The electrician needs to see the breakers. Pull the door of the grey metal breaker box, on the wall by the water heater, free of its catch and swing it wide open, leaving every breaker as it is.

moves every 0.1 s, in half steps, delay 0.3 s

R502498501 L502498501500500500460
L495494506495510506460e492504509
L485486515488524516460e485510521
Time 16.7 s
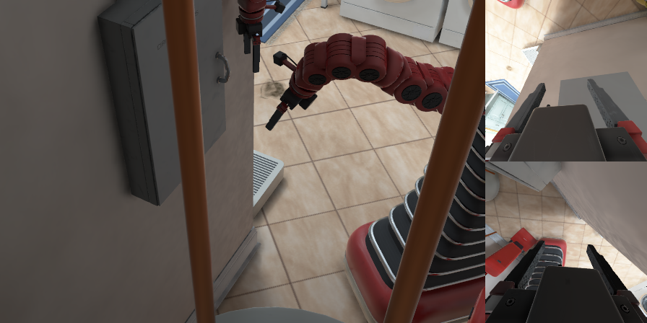C546 R504785629500600500474500597080e545717656 L520769553471590533438508422080e587724531

L474478526481540526473e479516537
L466474535474550532500e473520551
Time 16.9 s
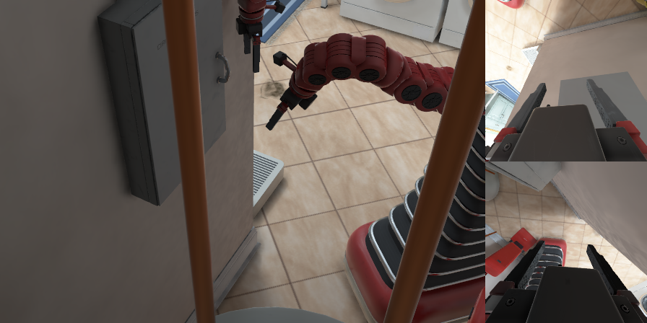C546 R504785629500600500474500597080e545717656 L520769553471590533437508422070e587724531

L460470541469558538500e470524563
L454464542464564542500e468522570
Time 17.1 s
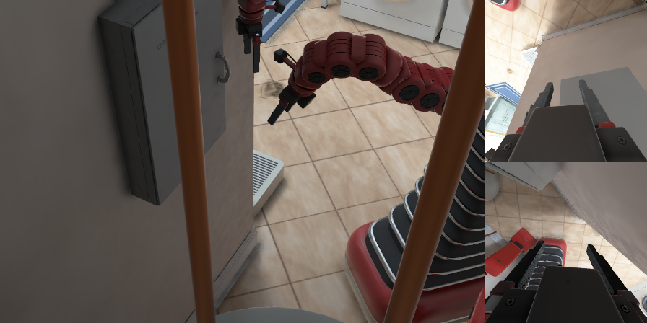C546 R504785629500600500474500597080e545717656 L519768553469590531432502427041e586724532

L453462547459570545500e470520575
L454460549455572546500e473518579
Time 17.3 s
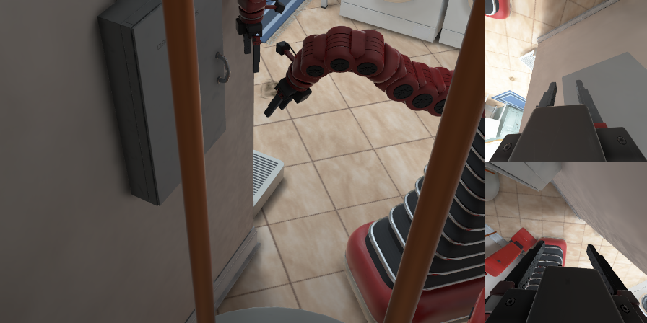C546 R504785629500600500474500597080e545717656 L516766556465589530422490438036e585726536

L459460551453572547500e476518584
L461458551451570547500e481516585
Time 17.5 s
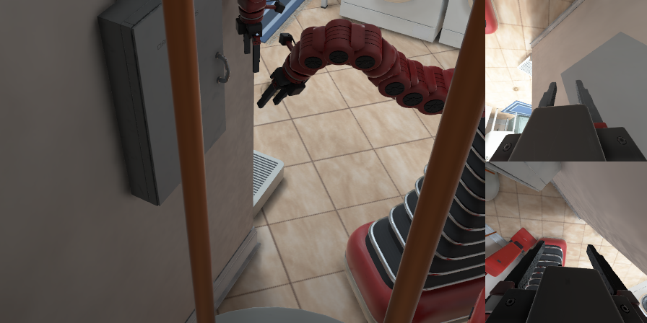C546 R504785629500600500474500597080e545717656 L512763560460587528414475455036e582727541

L464460550449570546500e484514582
L466460549447570547500e484516582
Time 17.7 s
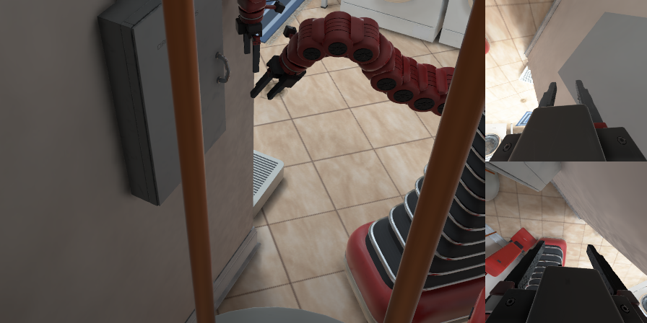C546 R504785629500600500474500597080e545717656 L508760563454585525412459477036e580729548

L472468546444570543500e482520582
L475472545441568542500e483524584
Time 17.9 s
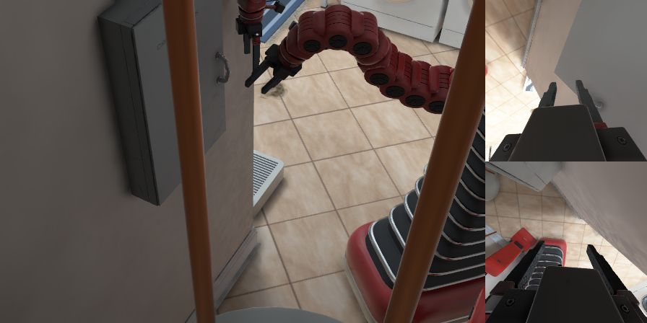C546 R504785629500600500474500597080e545717656 L504757567448582524416446501036e579730555

L479480543439566541500e486526583
L485490542436564537500e488526581
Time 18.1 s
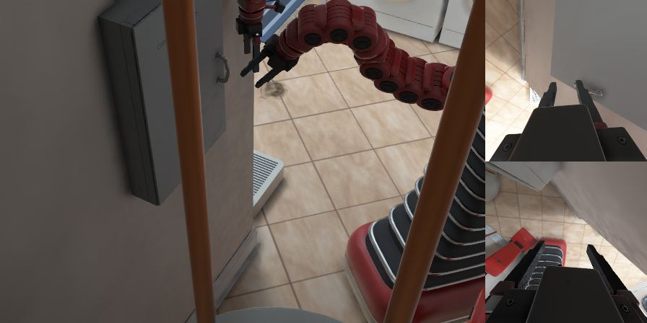C546 R504785629500600500474500597080e545717656 L501754571443579523426438526036e577731561

L489502541433564534500e493530577
L494510537430564531500
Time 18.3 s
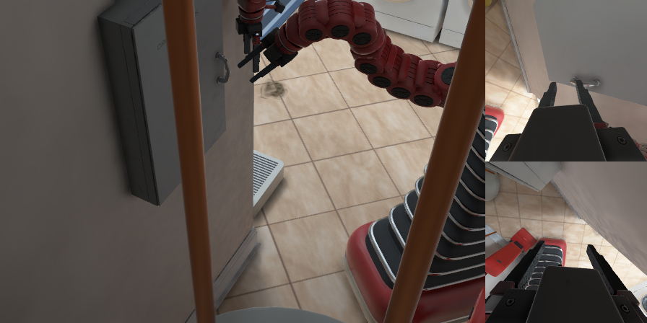C546 R504785629500600500474500597080e545717656 L499752575438575522441437549036e576733568

L494522537430562524500
L495530535431558520500
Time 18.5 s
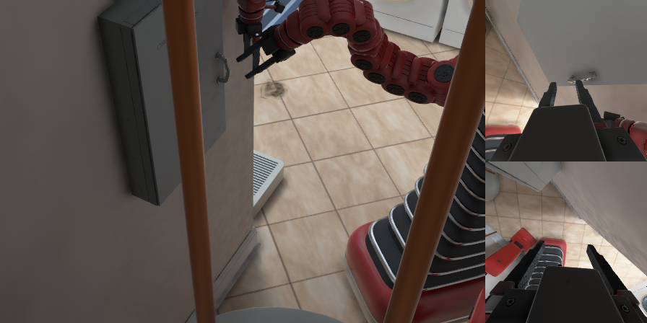C546 R504785629500600500474500597080e545717656 L498751578434572521458442570036e575735575

L491538534434554515500
L484542532439548513500
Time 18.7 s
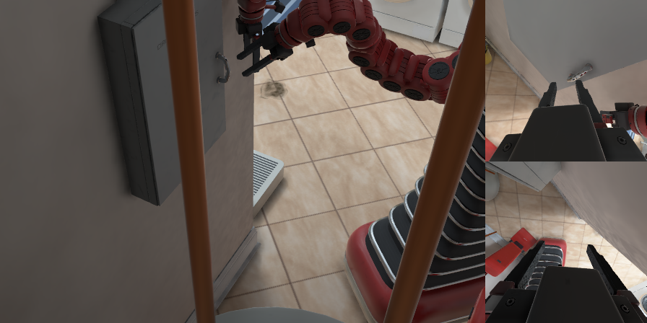C546 R504785629500600500474500597080e545717656 L497752581432571519477455586036e575737581

L470540527451540510500
L459536522464528506500
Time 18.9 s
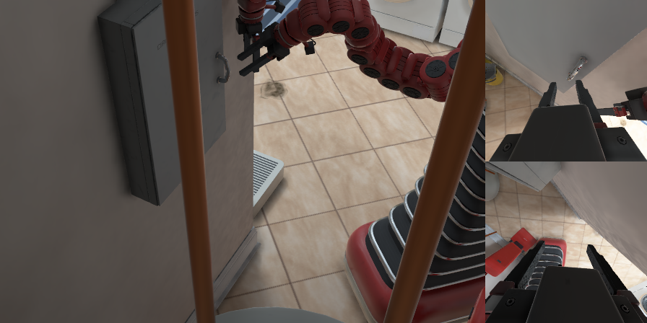C546 R504785629500600500474500597080e545717656 L496755584431571516494471596036e575740586

L454532513478518502500
L456524504492508500500
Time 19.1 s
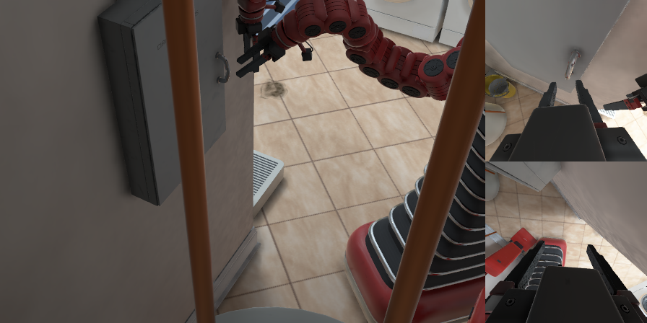C546 R504785629500600500474500597080e545717656 L494759587431571514508488599036e575742590

L469516501
L485508498
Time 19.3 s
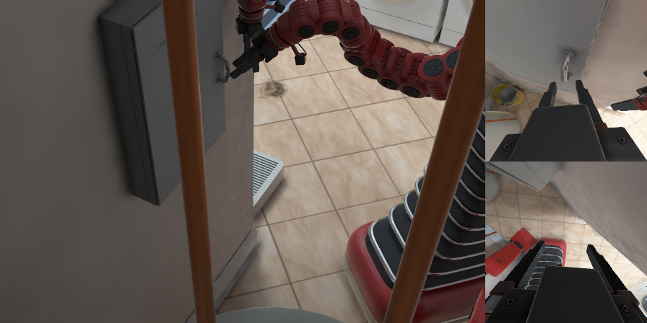C546 R504785629500600500474500597080e545717656 L491762589431572512516498599036e574744591

hold
hold
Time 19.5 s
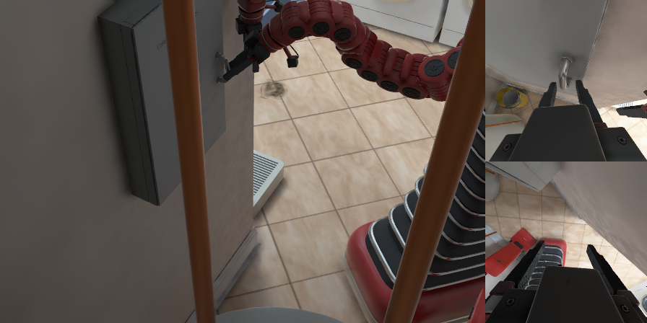C546 R504785629500600500474500597080e545717656 L486764589432572512518501598036e572745589

hold
hold
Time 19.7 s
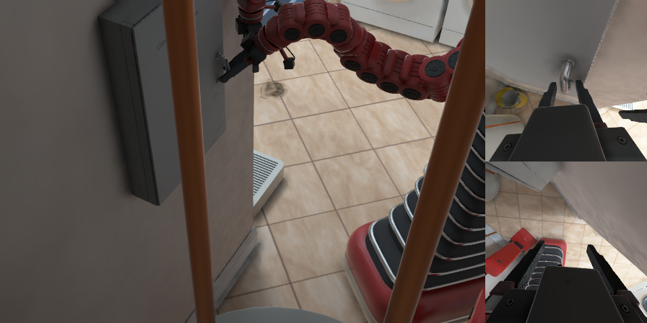C546 R504785629500600500474500597080e545717656 L485765589432572512518501598036e571745587

hold
L505494496
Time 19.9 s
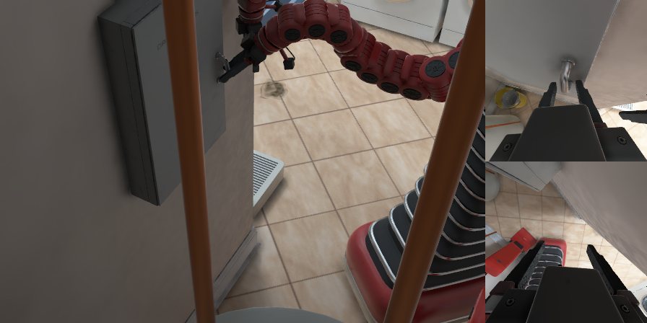C546 R504785629500600500474500597080e545717656 L485765590432572512518500598036e571745587

hold
hold
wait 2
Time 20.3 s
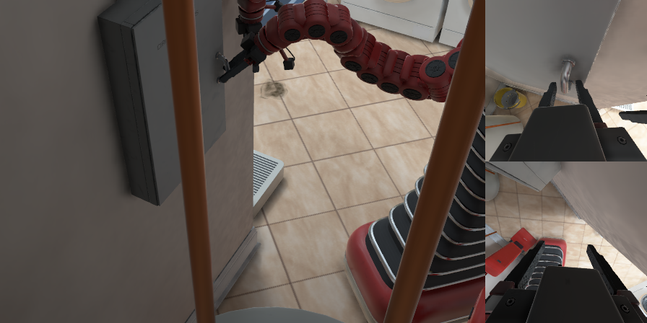C546 R504785629500600500474500597080e545717656 L485765589432572512518500598036e571745587

L504498499500500500464
hold
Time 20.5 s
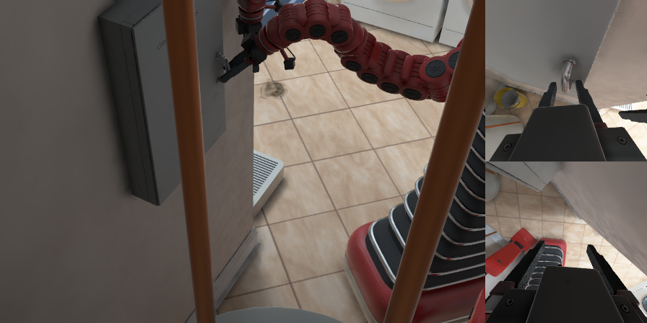C546 R504785629500600500474500597080e545717656 L485765589432572512518500598036e572745587

hold
hold
hold
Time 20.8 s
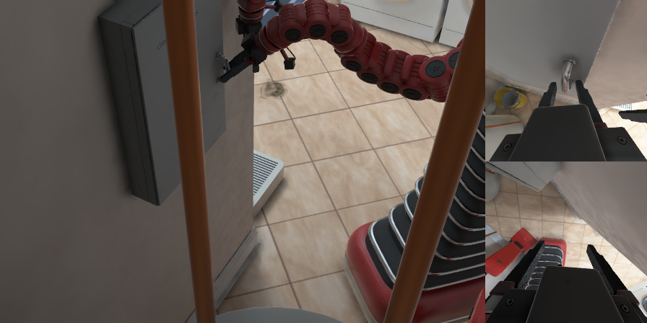C546 R504785629500600500474500597080e545717656 L485765589432572512518500598035e571745587

hold
L504496499
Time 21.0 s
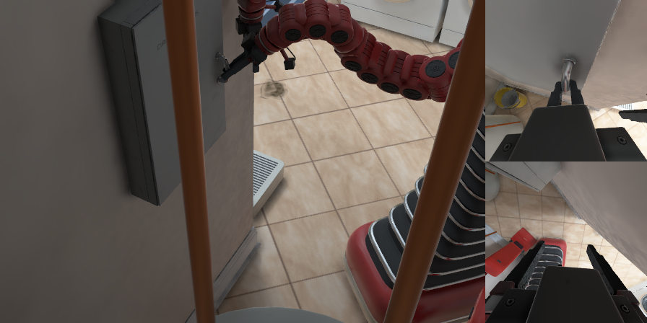C546 R504785629500600500474500597080e545717656 L485765589432572512518500598012e572745587

L514498492501498502500
L526496482
L541496469501496502500
L554496455499494502500e526510518
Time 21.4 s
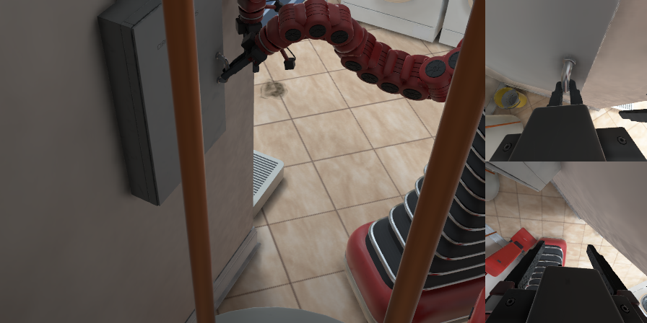C546 R504785629500600500474500597080e545717656 L485765589432572512518500598012e572745587

L566496439499492504500e532506518
L573496427499490504500
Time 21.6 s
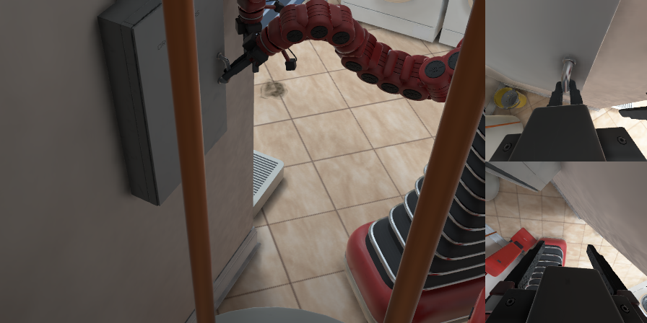C546 R504785629500600500474500597080e545717656 L487765588431572513518500598012e572746588

L575496414499490504500
Re496500499 L573496408501490502500e521500488
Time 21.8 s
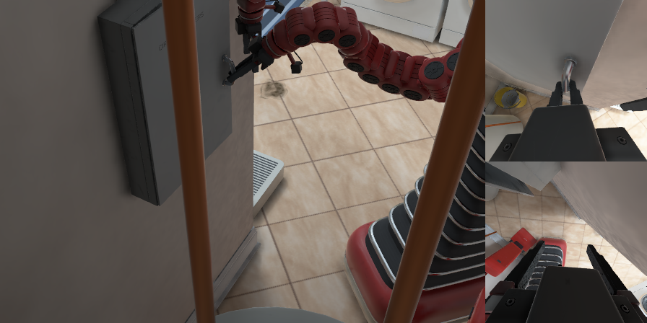C546 R504785629500600500474500597080e545717656 L490765585431571513518500598012e575747589

L567496406501490502500
L558496411499490504500
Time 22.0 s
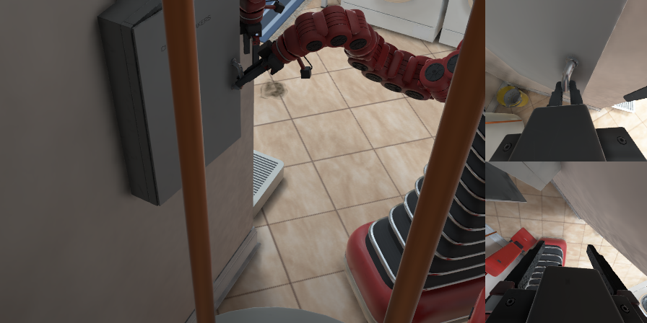C546 R504785629500600500474500597080e545717656 L496765580429569512516500599012e578748591

L546496420e509498466
Re496498499 L534496436501492502500e507494473
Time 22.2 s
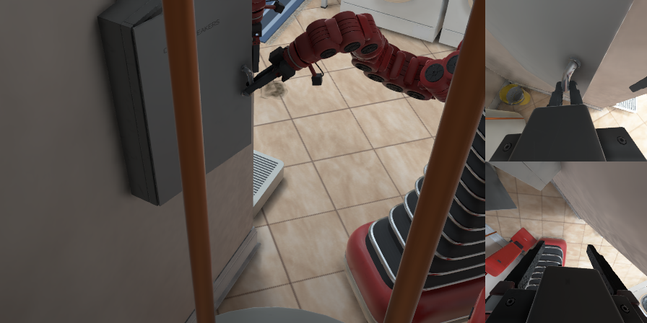C546 R504785629500600500474500597080e545717656 L502765572428569511515500599012e580748590

L523496458e503492482
Le504496491
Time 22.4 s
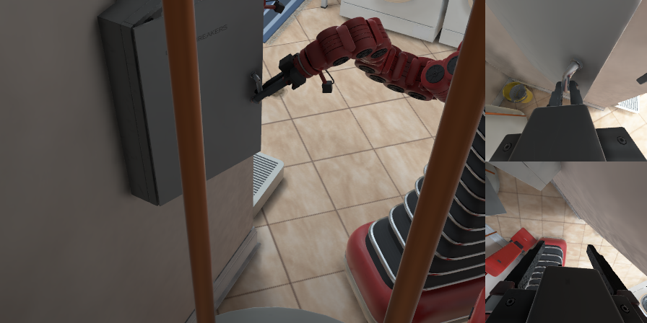C546 R504785629500600500474500597080e545717656 L507765565427568509512500599011e582748588

L506496492
hold
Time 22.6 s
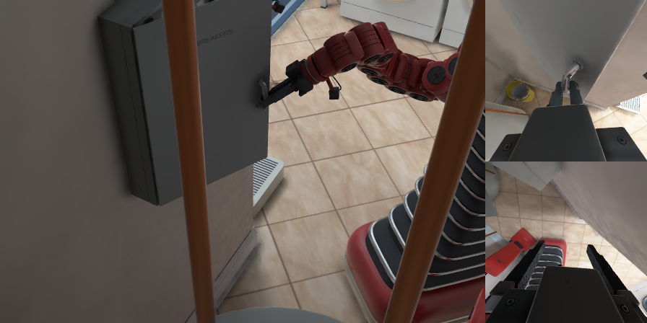C546 R504785629500600500474500597080e545717656 L510765559426567508511500599012e583748586

hold
hold
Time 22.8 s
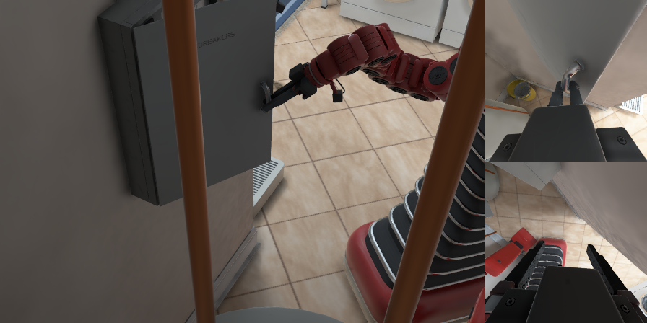C546 R504785629500600500474500597080e545717657 L511765557426567507510500600012e583748585

hold
hold
L504494499
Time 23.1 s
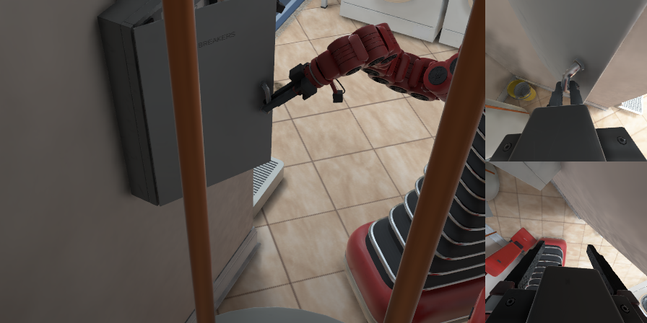C546 R504785629500600500474500597080e545717656 L511765557426567507509500600012e583747585

hold
hold
L504494499500500500515
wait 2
L504498499
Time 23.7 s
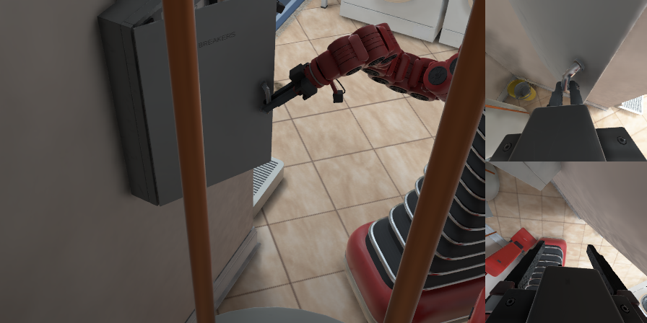C546 R504785629500600500474500597080e545717656 L511765557426567507509500600012e583747585

L508500498500498500500
L526504497500496500500
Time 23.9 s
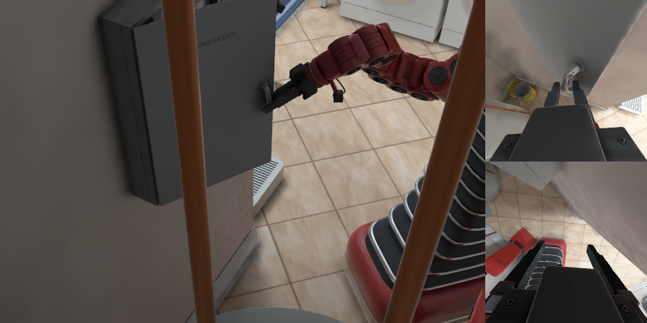C546 R504785629500600500474500597080e545717656 L511764557426567507509500600027e583747585

L548512499500492500500
L567518508500484500500
